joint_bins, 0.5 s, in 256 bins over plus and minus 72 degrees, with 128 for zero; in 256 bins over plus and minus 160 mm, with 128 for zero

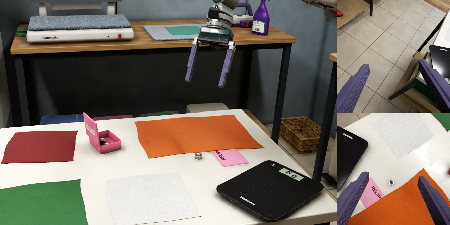R joints 9 74 -47 132 22 -56 -118, 308 -249 220, 54 6 -84, 10 -99 0, 80. L joints -38 41 32 113 -97 49 -21, 311 336 262, 70 -33 -63, -18 -94 30, 80. Torso joints 806. Camera 1247 196 578, -79 -46 -40, -51 86 2

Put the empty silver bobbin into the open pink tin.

128 128 128 128 128 128 128 255 128 128 128 128 128 128 128 255 93
